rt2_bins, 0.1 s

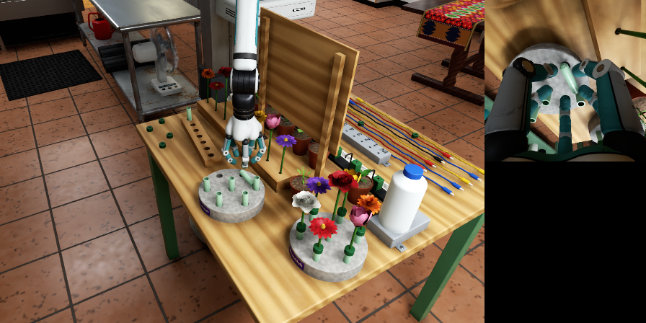R 522 -306 912, 0 0 -100, 98 21 0, 44, tips 0 -31 147, 29 -10 147, 18 24 147, -17 24 147, -29 -9 147. Base. Camera 1276 -750 1578, -68 40 -61, 50 87 1

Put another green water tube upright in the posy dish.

0 128 128 126 128 128 123 174 128 128 128 128 128 128 128 128 128 128 128 128 128 128 128 128 128 128
